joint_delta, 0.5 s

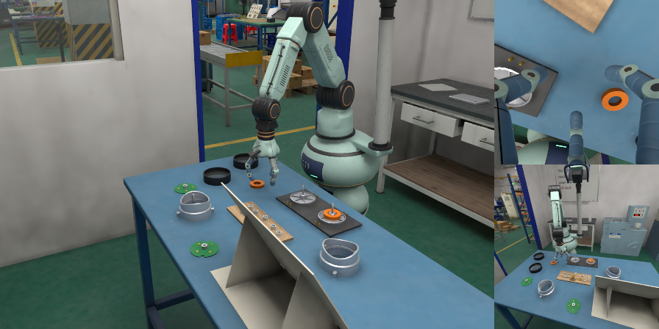R joints -19 25 120 -2 31 111, 392 139 87, 0 1 -100, -1 -100 -1, 75, tips 0 -46 146, 40 23 146, -40 23 146. Torso joints 312. Base. Camera 1127 1366 749, -44 -81 -39, -88 48 0

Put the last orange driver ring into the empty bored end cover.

R627484588510428366501t500500500i501500500m499501500 B500500500
